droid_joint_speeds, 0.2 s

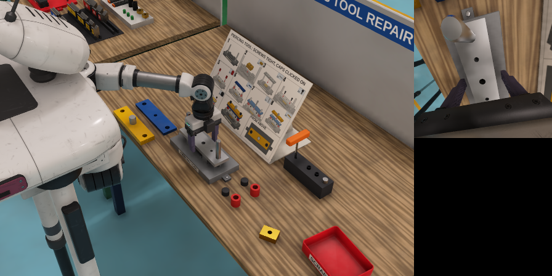R joints -78 95 93 120 87 85 48, 643 129 61, 0 0 -100, 100 0 0, 78. Torso joints 661. Base. Camera -26 -871 1140, 42 62 -66, 82 -57 -1

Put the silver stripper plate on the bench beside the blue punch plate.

[0.00, 0.00, 0.00, 0.00, 0.00, 0.00, 0.00, 0.66, 0.000, 0.000, 0.000, 0.00]
